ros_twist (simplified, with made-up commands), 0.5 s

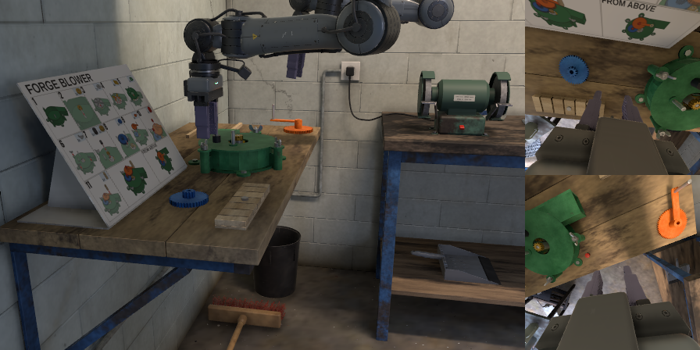R 261 -242 1071, 12 -1 -99, -8 -100 0, 40. L 347 195 981, 0 -1 -100, 7 -100 1, 39. Base. Camera -130 1231 1217, 30 -91 -29, -95 -32 0

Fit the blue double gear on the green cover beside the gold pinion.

right_twist: {linear: {x: 0.000, y: 0.000, z: 0.000}, angular: {x: 0.00, y: 0.00, z: 0.00}}
right_gripper: {position: 0.040}
left_twist: {linear: {x: -0.006, y: 0.183, z: -0.122}, angular: {x: -0.01, y: -0.01, z: 0.51}}
left_gripper: {position: 0.039}
cmd_vel: {linear: {x: 0.000, y: 0.000}, angular: {z: 0.000}}
